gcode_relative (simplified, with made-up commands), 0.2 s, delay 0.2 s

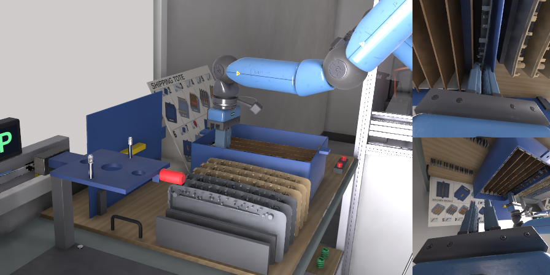R 538 -121 307, 41 52 -75, -79 61 0, 16. L 611 263 128, 0 1 -100, -18 98 1, 9. Base. Camera -178 1218 549, 64 -71 -30, -74 -67 3

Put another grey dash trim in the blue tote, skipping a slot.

T2 G91 G1 X-3.7 Y3.0 Z29.7 A0.0 B0.0 C2.5 S19.7
